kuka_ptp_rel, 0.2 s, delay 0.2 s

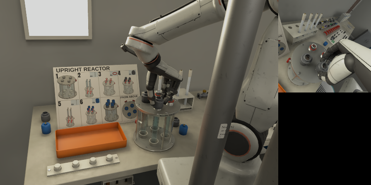R joints -45 -10 129 -63 90 95, 396 146 230, 1 1 -100, 48 -88 0, 32, tips 21 39 176, 34 92 178, 9 92 177, -14 61 80, -31 60 72. Torso joints 494. Base. Camera -405 374 642, 89 -16 -42, -15 -99 7

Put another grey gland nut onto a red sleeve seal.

PTP_REL {A1 4.04, A2 5.84, A3 -6.68, A4 3.54, A5 9.61, A6 8.96}
GRIP(16.8)
